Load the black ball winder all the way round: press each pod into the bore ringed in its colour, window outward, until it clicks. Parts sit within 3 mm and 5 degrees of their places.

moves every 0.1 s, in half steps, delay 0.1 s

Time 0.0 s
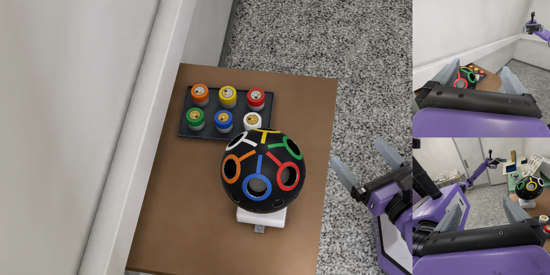C558 R581786555511513402401512490094e647812635 L551796421452507587587514547094e653830368

hold
B505500495
B517500484
B532499468
R488504503 L486504505 B546498455
B555497447
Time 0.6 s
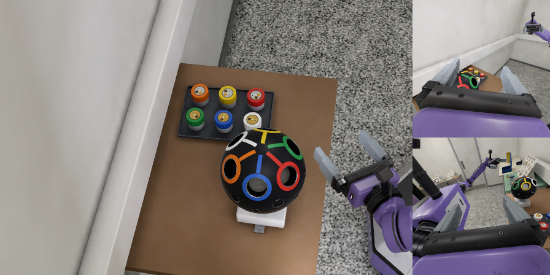C558 R575785562503514401401512498094e647812637 L535795430459507591591514540094e631830370

B558497446
R500500504 B553498449
B544498458
B530499471
B514500487
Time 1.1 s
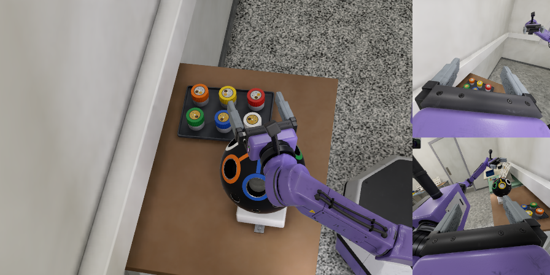C558 R560786581487513402402512515094e645812641 L499796457475507597596514524094e585829381

R508498495 L509498493
hold
hold
hold
hold
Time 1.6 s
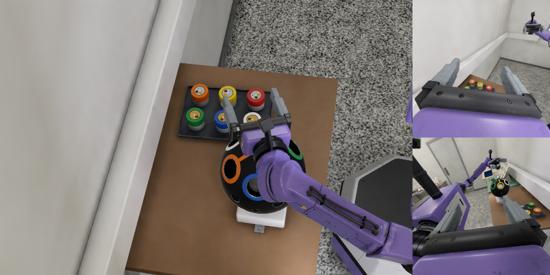C558 R561786580487514402402512515094e644812641 L500796456475507597596514524094e585830381

hold
hold
hold
hold
R498500500
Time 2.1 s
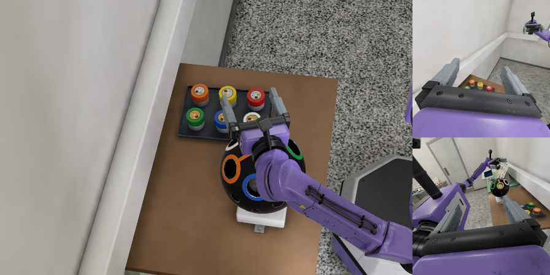C558 R561786580487513402402512515094e644812641 L499796457475507597596514524094e585830381

hold
hold
hold
L500500500
L498504504496500504500
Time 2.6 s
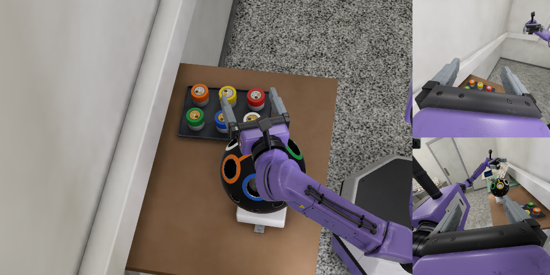C558 R561786580487513402402512515094e644812641 L499796457475507597596514524094e585830381

L497510512489502511500
L496518522480504522500
L493526535469508533500
L490538543460512544500
L489548553451518555500
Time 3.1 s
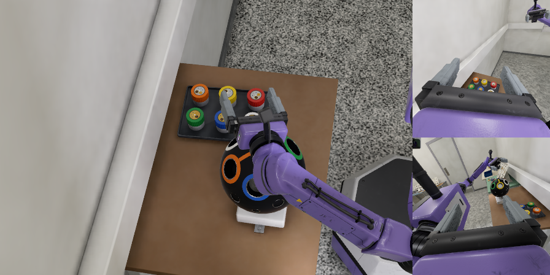C558 R561786580487513402402512515094e644812641 L498800461476517596593531517094e582826381

L487560559442524566500
L490570563435534574500
L490580565427544583500
L492590567422556588500
L492598565418568594500e441408534
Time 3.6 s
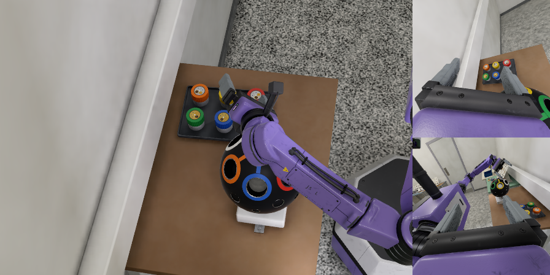C558 R561786580487513402402512515094e644812641 L496813473482547586565571475094e574811383

L496604563414582594500
L497608558414594596500
L499612554414608594500
L502614548414620588500e433414574
L504612544415630582500e433416584
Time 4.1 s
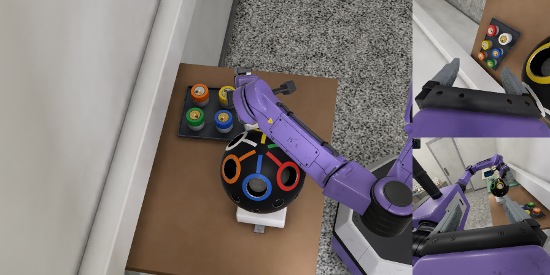C558 R561786580487513402402512515094e644812641 L495835485486581557482555418094e561794393

L505608538414638574500e436420594
L507604533418644566500e439430600
L509598529419648558500e443440606
L508592525422648547500e450450607
L510586523425644539500e456460608
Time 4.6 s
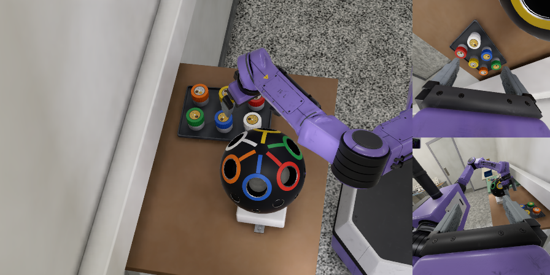C558 R561786580487513402402512515094e644812641 L496855492483597519406490467094e549780412

L510578523428640531500e462468606
L510570521434632522500e467474601
L510562521437622516500e473480595
L510554519443610511500e478486588
L510546519449596509500e483492578
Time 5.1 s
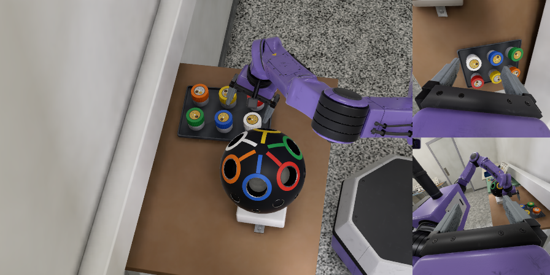C558 R561786580487513402402512515094e644812641 L498869496473596493421482558094e542775432

L510538517456582506500e488494567
L509532513464568503500e491496555
L507524509472552503500
L505516508482536502500
hold
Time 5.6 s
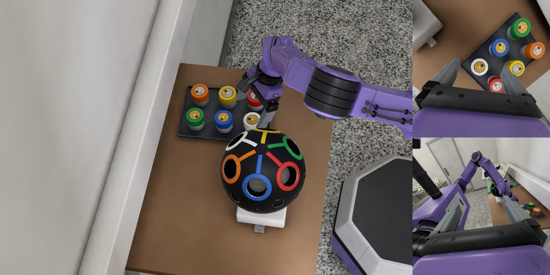C558 R561786580487513402402512515094e644812641 L499875498465592484455498590094e540775443

hold
hold
hold
L502518498500500500468
L502536498
L502550498
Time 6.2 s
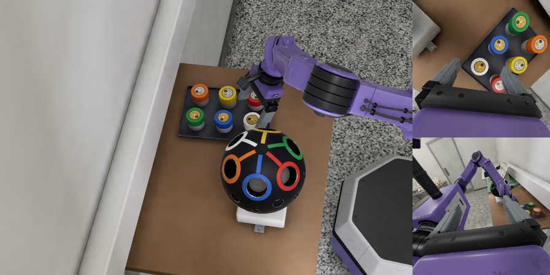C558 R561786580487513402402512515094e644812641 L500877499464592484459500591070e539776444

L500552498
L502552500
L502546500500500500500
L502534500
hold
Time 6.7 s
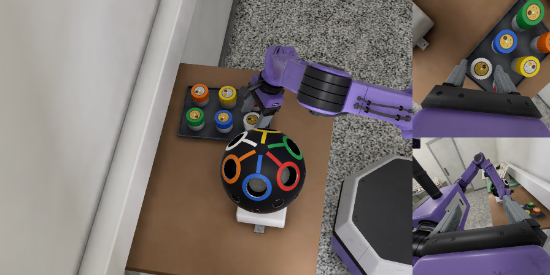C558 R561786580487513402402512515094e644812641 L500887498465592484459500591062e536780448

hold
hold
hold
L500500500500500500460
L500500500500500500460
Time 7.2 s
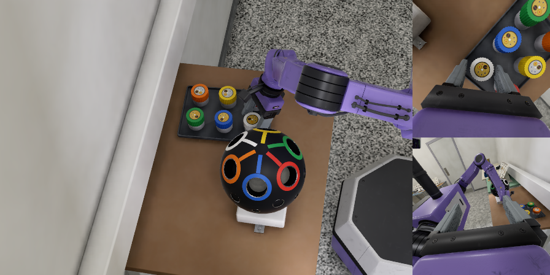C558 R561786580487513402402512515094e644812641 L500888498464592484459500591056e536780448

L500500500500500500460
L500500500500500500490
L500494500500500500490
L500470500500500500490
L498438498498500498500e516474476
L493406493491500491500e524466472
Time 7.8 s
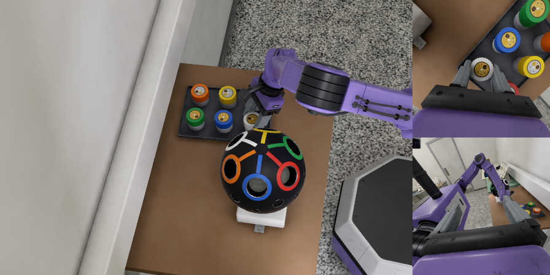C558 R560786580487513402402512515094e644812641 L500885498465592484459500591047e537779447

L489386485482500480500e524466476
L480382474475500470500e521470490
L473382466469500465500e516476503
L464386459468500463500
L460388453466500461500
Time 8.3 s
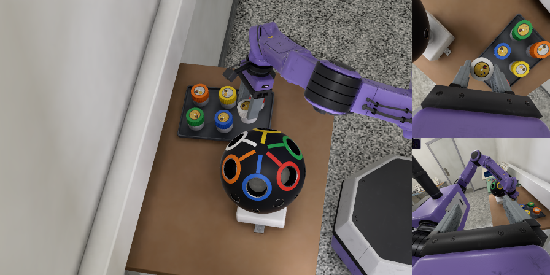C558 R561786580487513402402512515094e644812641 L496863494481593469460521589047e541773444

L455392446466500461500
L455396442466500461500
L452400438466502461500
L452402434466502461500
L451406426466502461500
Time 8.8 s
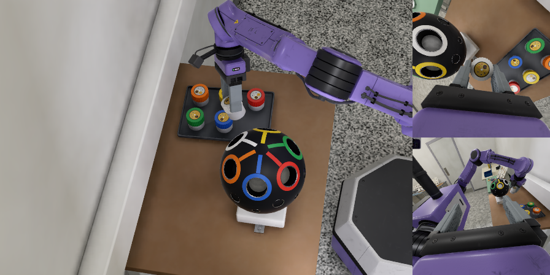C558 R561786580487513402402512515094e644812641 L487843482505586450470549582047e541773452

L456412420466500463500
L468430415469500467500
L484452411471502471500
L503480421480502480500
L516504436487502487500e499494466
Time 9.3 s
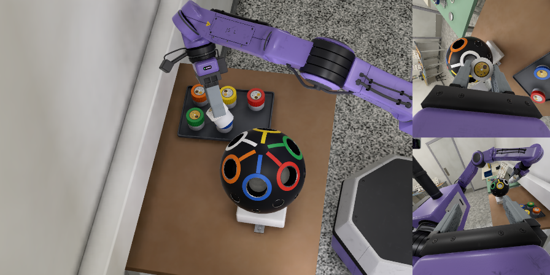C558 R560786580487513402402512515094e644812641 L481830466522572434484569570047e540776459

L520512458e501492464
L514510477
hold
hold
hold
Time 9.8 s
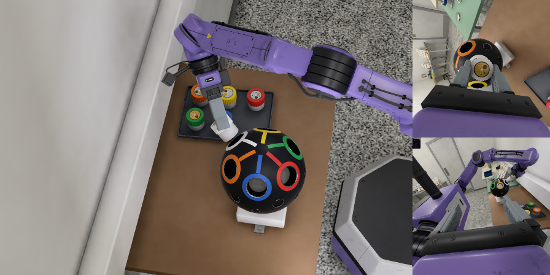C558 R561786580487513402402512515094e644812641 L484832461524570432486572568047e540775454

hold
hold
L507504493
L513508489
L520514482
L524520478
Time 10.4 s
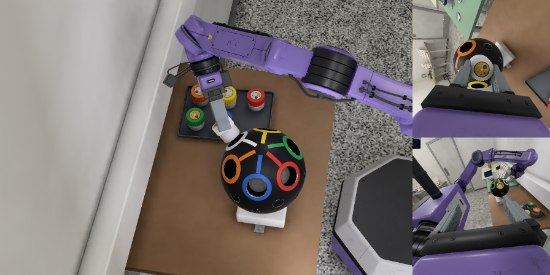C558 R561786580487513402402512515094e644812641 L485833460523569432486572568047e540774452

L526524476
L526528476500498500500
L524526476
L520524478
L514520483
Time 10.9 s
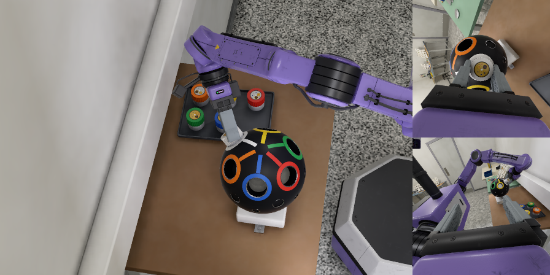C558 R561786581487513402402512515094e644812641 L489837456523570432485572568047e541772446

L512520483
L507514487
L503508494
L498500498
L494494505
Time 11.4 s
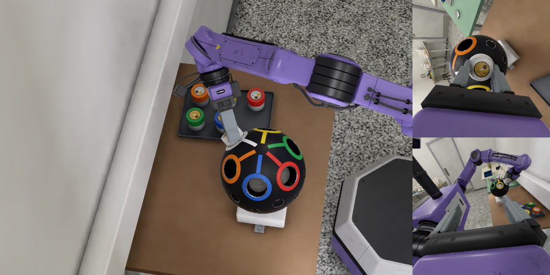C558 R560786581487513402402512515094e644812641 L489837456524569432485572568046e541772446

L494492505
L494492505
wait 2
L494492505
R500502502
L495492507
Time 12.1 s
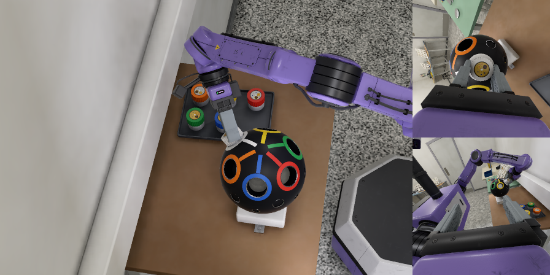C558 R561786580487513402402512515094e644812641 L489837456524569432485572568046e541773447

L495494507500500500516
hold
L495494507
L500500500
L498496498
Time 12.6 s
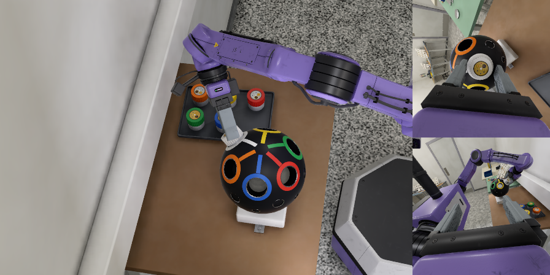C558 R561786581487513402402512515094e644812641 L488836457524569432485572568062e541773448

L483482512
R500498498 L465468531504502502500
L453470559511506505500
L453486577521512510500
L462514588530516517500e486522501
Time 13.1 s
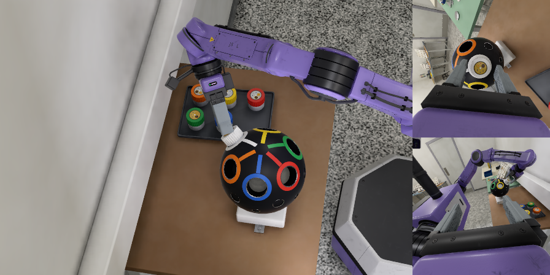C558 R561786580487513402402512515094e644812641 L483832462522572434485569570062e540775454

L474540589536520521500
L486562586540520522500
L494574585542522524500
L498580583542522524500
L502584582542522524500
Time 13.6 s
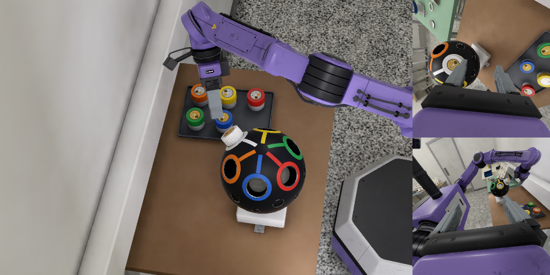C558 R561786580487513402402512515094e644812641 L479841479504587451487549586062e537778449

L503586578542522524500
L505590574542522524500
L506594570542524524500e487542441
L506596564542524524500
L505600558542522522500
